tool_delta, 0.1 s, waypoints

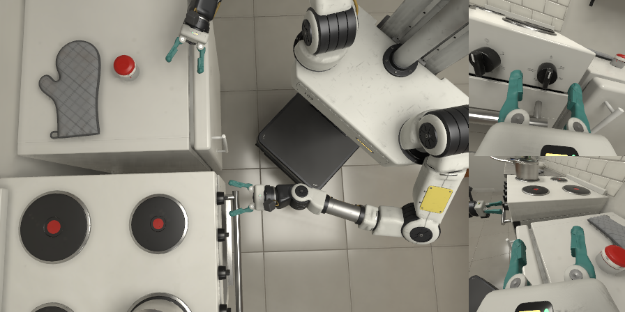R -136 821 353, -31 21 -93, -91 -34 23, 72. L -10 939 -4, -100 0 -2, -2 0 100, 72. Camera 1796, -1 99 13, 100 1 0

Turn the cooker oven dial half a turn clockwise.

R500500500500500500500 L500500522500500500500
